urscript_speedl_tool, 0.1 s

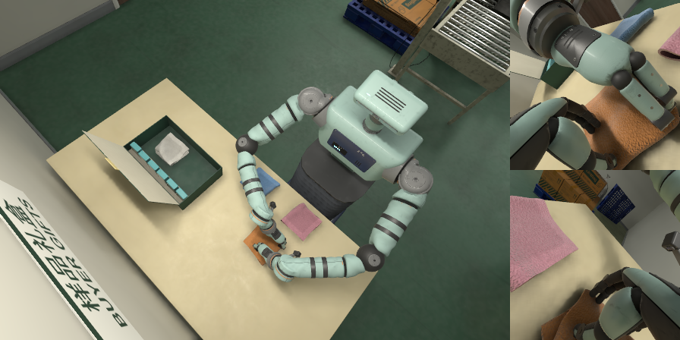R 180 1227 231, 0 100 0, 73 0 -69, 41, tips 13 13 104, 18 66 105, 3 66 105. L 127 1228 176, 0 100 0, 73 0 -69, 40, tips 13 -13 104, 18 -65 105, 4 -66 105. Base. Camera 1257, 7 91 41, 100 -7 0

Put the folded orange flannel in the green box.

speedl(in_tool([0.002, 0.000, 0.006, 0.00, 0.00, 0.00]), a=5) # right
rq_move(129) # right
set_thumb([-0.001, 0.011, 0.000]) # right
set_index([0.000, 0.000, 0.000]) # right
set_middle([0.000, -0.011, 0.000]) # right
speedl(in_tool([-0.002, 0.003, 0.005, 0.00, 0.00, 0.00]), a=5) # left
rq_move(124) # left
set_thumb([0.000, 0.000, 0.000]) # left
set_index([0.000, 0.000, 0.000]) # left
set_middle([0.000, 0.000, 0.000]) # left
set_base([0.000, 0.000, 0.00])
